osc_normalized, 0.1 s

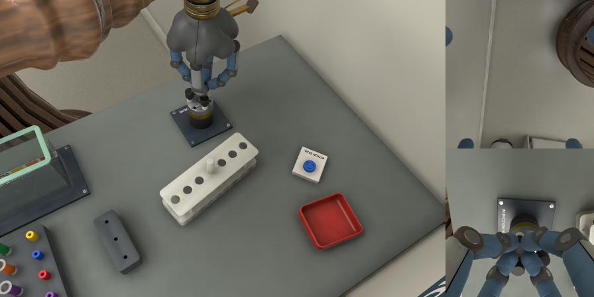R 633 -103 120, 0 0 -100, -12 -99 0, 13, tips 0 -16 177, 16 0 177, 0 16 178, -16 -1 178. L 467 357 109, 0 -1 -100, 0 -100 1, 195, tips 0 110 179, 110 0 179, 0 -110 179, -110 0 179. Base. Camera 688 -595 688, -1 50 -86, 100 6 2

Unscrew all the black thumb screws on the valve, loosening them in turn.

[-0.003, -0.001, -0.002, 0.006, 0.000, 0.173, 1.00, 0.000, -0.017, 0.010, 0.025, 0.000, 0.014, 0.000, 0.024, 0.014, -0.027, 0.003, 0.013, 0.000, 0.000, 0.000, 0.000, 0.000, 0.000, -1.00, 0.000, 0.000, 0.000, 0.000, 0.000, 0.000, 0.000, 0.000, 0.000, 0.000, 0.000, 0.000, 0.000, 0.000, 0.000]
